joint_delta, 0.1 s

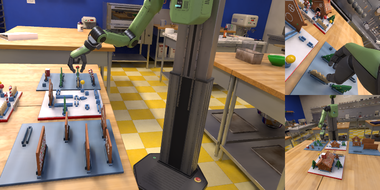R joints 1 31 104 -80 43, 466 -400 100, -6 -12 -99, 78 -63 3, 22, tips 15 28 124, 24 65 125, 6 65 125, -10 40 66. Torso joints 901. Base. Camera 1265 613 471, -76 -54 -36, -60 79 8

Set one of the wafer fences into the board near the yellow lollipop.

R491485445566496499t499500500m500500500r500500500
